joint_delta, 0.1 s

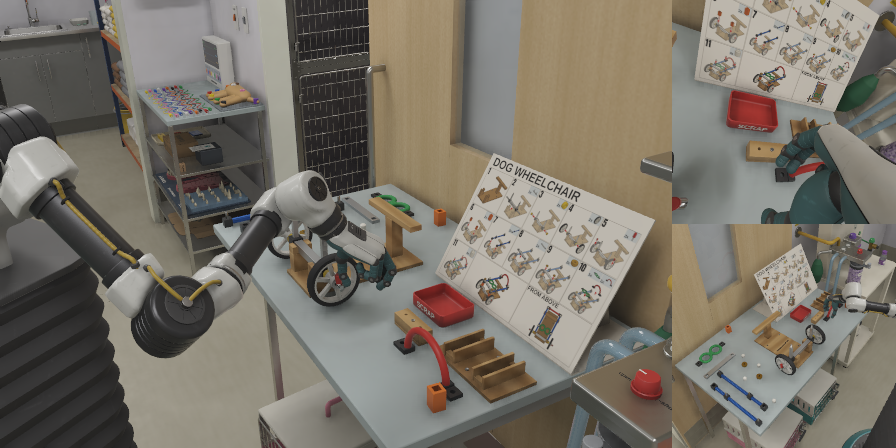R joints 3 44 105 16 -84 70, 439 -495 127, 9 11 -99, 53 -85 -4, 46, tips 15 16 124, 23 77 126, 6 78 125, -10 40 66, -21 39 60. Torso joints 436. Base. Camera -450 -1059 734, 75 52 -42, 55 -83 -5

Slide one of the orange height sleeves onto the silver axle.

R493526483495464582496t500503500i500499500m500499500l500500500
